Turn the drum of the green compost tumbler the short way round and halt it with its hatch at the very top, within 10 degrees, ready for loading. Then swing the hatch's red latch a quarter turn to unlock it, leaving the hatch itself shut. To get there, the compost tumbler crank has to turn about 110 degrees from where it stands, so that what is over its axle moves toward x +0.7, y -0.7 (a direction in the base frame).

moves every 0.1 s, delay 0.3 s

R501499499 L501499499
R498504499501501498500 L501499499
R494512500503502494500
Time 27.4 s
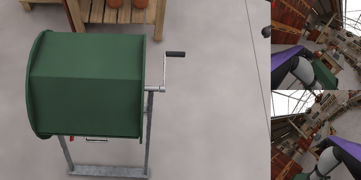C563 R588642388403521508509501600168t526482716i537682718m507683719r478684713l451681680e662727276 L434639275554538575582496443168t526518716i537318718m507317719r478316713l451319680e398718148

R488519499505502490500
R484524498506503487500
R482529498507504486500
R480531496507505485500
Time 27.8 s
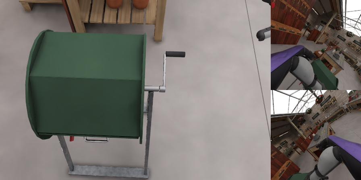C563 R585646388405528511510497599168t526482716i537682718m507683719r478684713l451681680e663727275 L434640275554538575582496443168t526518716i537318718m507317719r478316713l451319680e398718148

R479532496507505484500
R478532496507504484500
R478533495507503485500
R478533495507503485500
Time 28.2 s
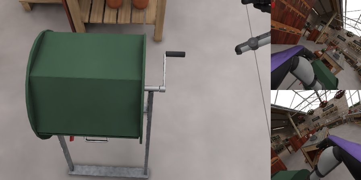C563 R577661388414547521515484597168t526481716i537682718m507683719r478684713l451681680e665729269 L434640275554538575582496443168t526518716i537318718m507317719r478316713l451319680e398718148

R478533495507504484500
R478533496507504484500
R477534497507503484500
R477534497507502484500
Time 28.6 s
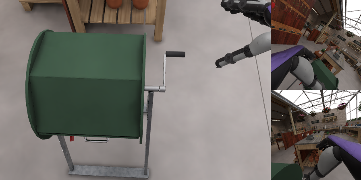C563 R568677388430564533516469594168t526481716i537682718m507683719r478684713l451681680e665731262 L434640275554538575582496444168t526518716i537318718m507317719r478316713l451319680e398717148

R478535499507502485500
R478535500506502485500
R478535502506502485500
R479536505506503485500
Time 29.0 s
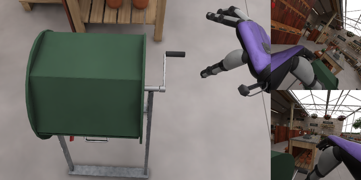C563 R560693388452574546513453588168t526481716i537682718m507683719r478684713l451681680e660735258 L434640275554538575582496444168t526518716i537318718m507317719r478316713l451319680e398717148

R480537508505502488500e479508503
R482536511502500494500
R488532514
R492526514499498501500
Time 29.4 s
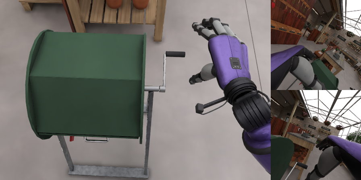C563 R551709391474578558506442581168t526481716i537682718m507683719r478684713l451681680e650740254 L434640275554538575582496444168t526518716i537318718m507317719r478316713l451319680e398717148

R497516509
R501505503
hold
hold
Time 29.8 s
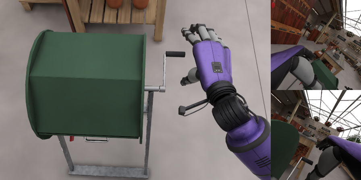C563 R546723397478578558503441581168t526481716i537682718m507683719r478684713l451681680e645743253 L434640275554538575582496443168t526518716i537318718m507317719r478316713l451319680e398717148

hold
hold
hold
R502498499
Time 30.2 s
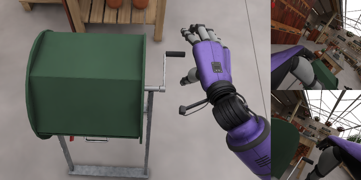C563 R546723397477578558503441581168t526481716i537682718m507683719r478684713l451681680e645743252 L434640275554538575582496443168t526518716i537318718m507317719r478316713l451319680e398718148

hold
hold
R501501501
R500509506
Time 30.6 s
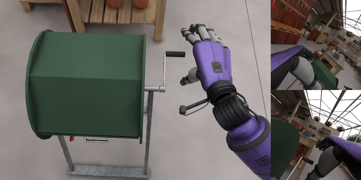C563 R546723397476578558503441581168t526481716i537682718m507683719r478684713l451681680e645743252 L434640275554538575582496443168t526518716i537318718m507317719r478316713l451319680e398718148

R498519511e493501507
R496528516e490502506
R495532519
R493534520
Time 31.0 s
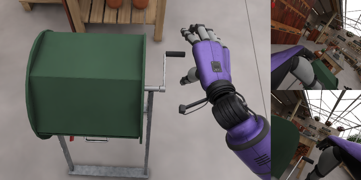C563 R546726399477578558503441581168t526481716i537682718m507683719r478684713l451681680e645743252 L434639275554538575582496443168t526518716i537318718m507317719r478316713l451319680e398718148

R491535521
R491535521
R492532519e479504508
R493526517
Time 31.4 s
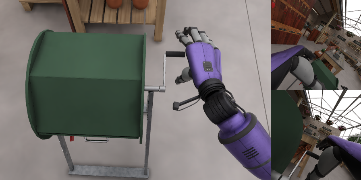C563 R543741408477579557503442581168t526481716i537682718m507683719r478684713l451681680e642744253 L434640275554538575582496444168t526518716i537318718m507317719r478316713l451319680e398718148

R495521514
R496515510
R497510507
hold
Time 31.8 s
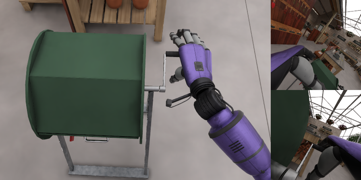C563 R539755417477578557503441581168t526481716i537682718m507683719r478684713l451681680e636745255 L434639275554538575582496443168t526518716i537318718m507317719r478316713l451319680e398717148

R500500500
hold
hold
Rt501500500i500501500
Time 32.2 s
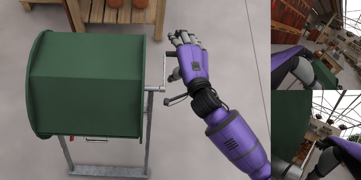C563 R538759420476578558503441581168t526481716i537682718m507683719r478684713l451681680e632746255 L434640275554538575582496443168t526518716i537318718m507317719r478316713l451319680e398718148

Rt530515504i501512495m500506500r500501500
Rt583567494i504535482m500529495r499514496l498503498
Rt601618463i508561460m500554483r496538484l493511493
Rt560649429i508555459m501567467r494546477l486523482
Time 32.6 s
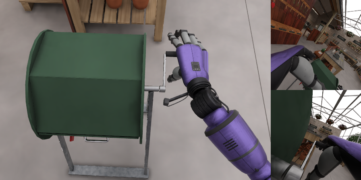C563 R538759420476578558503441581168t528482716i537682718m507683719r478684713l451681680e632746255 L434640275554538575582496443168t526518716i537318718m507317719r478316713l451319680e398718148

Rt490632422m501544473r494538476l483528475
Rt464584446i503511488m501521483r495530475l486526473
Rt486542466i502506493m500511489r498512489l494509490
Rt488527479i499468521m500493507r499501499l497504495
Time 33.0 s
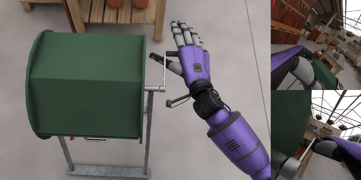C563 R541762420477577560501438579103t630617677i545740682m507752694r473728693l441695670e634746254 L434640275554538575582496443168t526518716i537318718m507317719r478316713l451319680e398718148

Rt481515492i494382525m500410539r502457528l500487510
Rt469496506i491336469m501326504r508364522l510425525
Rt453476513i494378411m502334425r512329451l525366488
Rt462474510i497451420m501410400r510382394l526383432
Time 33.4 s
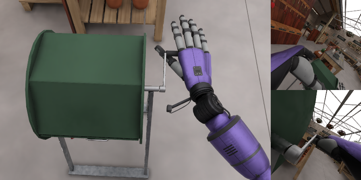C563 R542762420482575564497434575071t619642664i545723695m508756691r470743681l432706660e634746251 L434639275554538575582496443168t526518716i537318718m507317719r478316713l451319680e398717148

Rt482479507m501482433l528447421
Rt490489502i499500491l508493456
Rt497494500i499501493m500501491r500501493l499501483
R500503499t498496500i499501492
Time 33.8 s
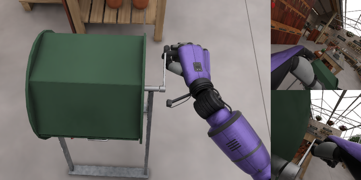C563 R538759420474577559503440580000t564622677i537572620m509569627r483564619l462566625e634745254 L434640275554538576582496444168t526518716i537318718m507317719r478316713l451319680e398717148

R500508501t501498500i499502491l500502496
R500514502499500499500i500501493l501501498
R500523503t500501500
R500529503499500500500t499501500i501500498
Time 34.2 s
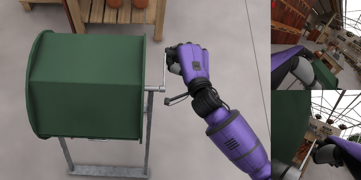C563 R538759420476578558504441581000t560614678i536574611m509570612r483566603l461565597e633745255 L434640275554538575582496443168t526518716i537318718m507317719r478316713l451319680e398718148

R499535501499500500500e485504499
R499538498501500500500i500499501e482506493
R499542493501500500500e478508486
R499544489502501500500i500498502e474510480
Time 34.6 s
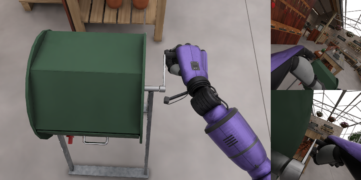C563 R538767422476581554503445584000t561614678i536576607m509570612r483566603l462566595e632745258 L434640275554538576582496444168t526518716i537318718m507317719r478316713l451319680e398718148

R499542484503502500500i500499501
R500540480504502500500i500499502
R500536476504502500500i500499502
R500533472505502500500i500498502e478510467
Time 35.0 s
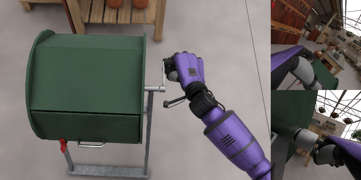C563 R537784419475585547502452587000t561614679i536575608m509570612r483566603l462566595e633745258 L434640275554538575582496443168t526518716i537318718m507317719r478316713l451319680e398718148

R499528468505502500500e486508469
R499524465505501500500e485508466
R499519463504501500500e491506469
R499515461504501500500e494505470
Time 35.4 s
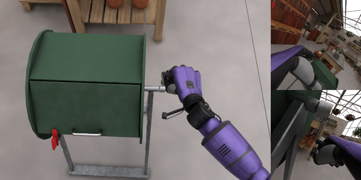C563 R537800409476587543502456590000t561614679i536574611m509570612r483566603l462566595e632747251 L434640275554538575582496443168t526518716i537318718m507317719r478316713l451319680e398718148

R499511463504501500500i500498500e491506468
R499508465503501500500e495504474
R499503469e502500484
R500501474503500500500i499499500e501500487
